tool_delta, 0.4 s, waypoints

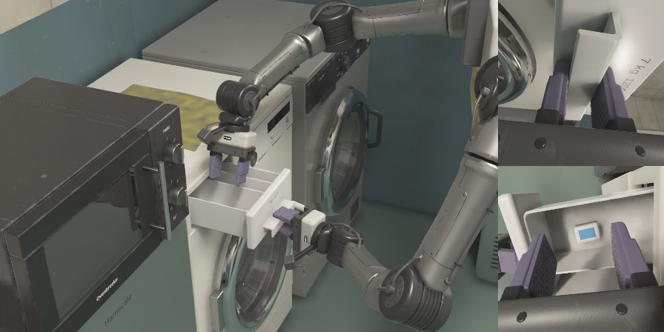R -78 877 1417, -17 93 -33, -90 0 44, 54. L 40 996 1408, -79 -3 62, 3 -100 -1, 24. Base. Camera 1751, -2 52 86, 100 3 0

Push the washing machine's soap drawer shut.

R458439427485524526500 L519498589499500500476 B500500500
